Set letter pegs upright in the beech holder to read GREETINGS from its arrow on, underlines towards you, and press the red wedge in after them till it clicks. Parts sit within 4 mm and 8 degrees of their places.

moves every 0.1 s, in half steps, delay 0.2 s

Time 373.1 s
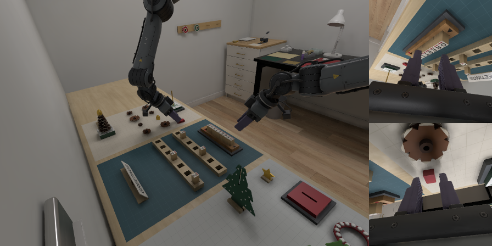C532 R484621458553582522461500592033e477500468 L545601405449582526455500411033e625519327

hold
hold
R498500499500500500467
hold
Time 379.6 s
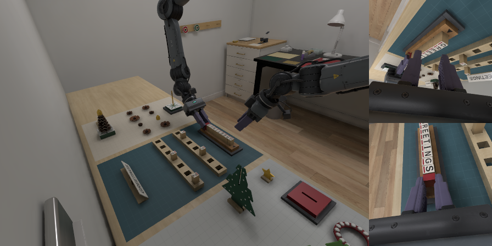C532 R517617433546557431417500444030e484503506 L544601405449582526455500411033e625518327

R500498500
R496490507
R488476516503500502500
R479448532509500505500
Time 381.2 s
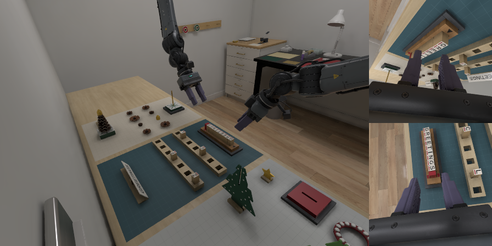C532 R511591441538573443417500444040e477477522 L544601405449582526455500411033e625518327

hold
hold
hold
hold
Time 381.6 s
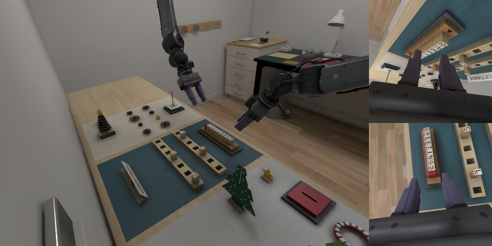C532 R511591441538573443417500444040e477477522 L544601405449582526455500411033e625518327

done
